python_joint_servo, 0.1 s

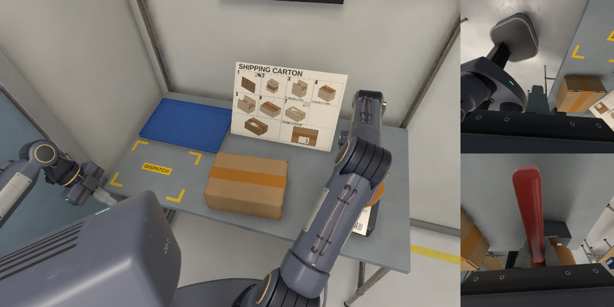R joints 33 46 -1 51 -20 97 -9, 432 -523 999, -40 15 -90, -35 -94 0, 22. L joints 61 40 85 95 -30 90 94, 396 223 1115, -19 -43 -88, 91 -42 0, 0. Torso joints 570. Base. Camera -57 -131 1832, 61 -1 -79, -14 -98 -10
right.servo_j([0.576, 0.797, -0.026, 0.897, -0.357, 1.692, -0.163])
right.gripper.move(0.022)
left.servo_j([1.069, 0.694, 1.482, 1.661, -0.520, 1.571, 1.647])
left.gripper.move(0.000)
torso.move(0.570)
base.move(0.000, 0.000, 0.000)

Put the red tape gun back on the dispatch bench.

right.servo_j([0.573, 0.810, -0.028, 0.876, -0.359, 1.709, -0.164])
right.gripper.move(0.000)
left.servo_j([1.060, 0.698, 1.475, 1.655, -0.522, 1.573, 1.649])
base.move(0.009, -0.009, 0.002)
